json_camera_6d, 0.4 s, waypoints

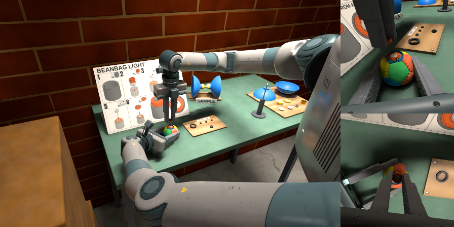R -2 21 940, -2 84 55, 91 -22 36, 20. L 5 81 967, 55 -16 82, 81 33 -48, 56. Base. Camera 616, 2 -84 -55
{"right": {"position": [-0.002, 0.021, 0.940], "rotation": [-0.419, -0.502, 0.757, 0.908, -0.216, 0.360], "gripper": 0.020}, "left": {"position": [0.005, 0.081, 0.967], "rotation": [0.198, -0.930, -0.310, 0.809, 0.334, -0.484], "gripper": 0.056}, "base": [0.000, 0.000, 0.000]}

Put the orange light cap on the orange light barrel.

{"right": {"position": [0.000, 0.027, 0.938], "rotation": [-0.422, -0.506, 0.752, 0.906, -0.216, 0.363], "gripper": 0.011}, "left": {"position": [0.005, 0.081, 0.967], "rotation": [0.199, -0.930, -0.309, 0.809, 0.334, -0.484], "gripper": 0.055}, "base": [0.000, 0.000, 0.000]}
